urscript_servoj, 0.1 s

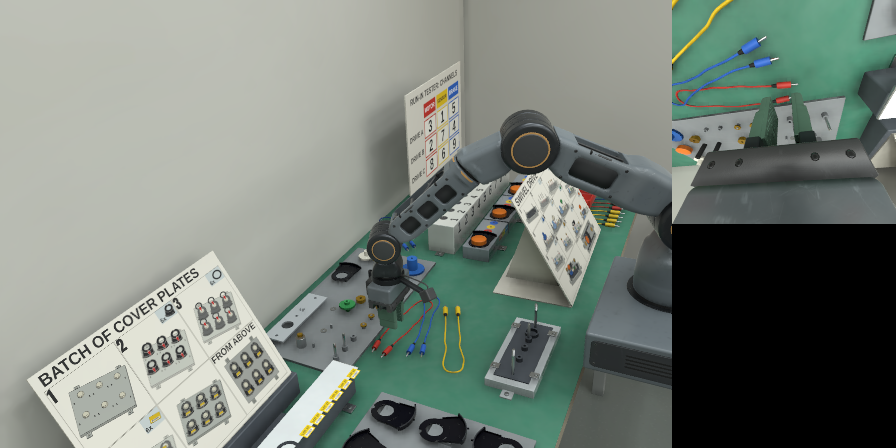R joints -21 55 78 0 47 21, 572 197 103, 0 0 -100, -1 100 0, 21. Torso joints 580. Base. Camera 37 1154 878, 51 -74 -44, -85 -52 -11
servoj([-0.3671, 0.9608, 1.3558, -0.0018, 0.8285, 0.3599])
rq_move(199)
set_torso([0.580])
set_base([0.000, 0.000, 0.0000])

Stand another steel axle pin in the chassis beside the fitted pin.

servoj([-0.3771, 1.0950, 1.0971, -0.0009, 0.9461, 0.3690])
